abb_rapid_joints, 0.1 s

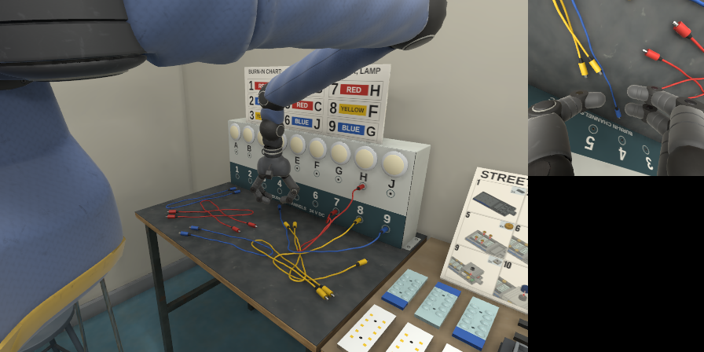R joints 96 37 -117 101 -63 -7 61, 793 -215 77, 14 0 -99, -3 100 -1, 31, tips 0 -28 158, 15 26 160, -15 25 160. Torso joints 771. Base. Camera -148 -495 511, 89 31 -33, 32 -95 -1
MoveAbsJ [96.1,37.0,-117.1,101.3,-62.6,-7.3,61.1], vmax, fine, tool0;
g_MoveTo 30.6;
Set_thumb [0.0,-27.5,158.5];
Set_index [15.2,25.8,160.3];
Set_middle [-15.2,25.4,160.3];
Set_torso [770.7];
Set_base [0.0,0.0,0.0];

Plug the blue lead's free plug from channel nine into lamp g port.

MoveAbsJ [97.5,42.7,-116.3,106.6,-65.7,-8.5,69.2], vmax, fine, tool0;
g_MoveTo 30.2;
Set_index [15.2,25.9,160.3];
Set_middle [-15.2,25.3,160.2];
Set_base [0.0,0.1,0.0];
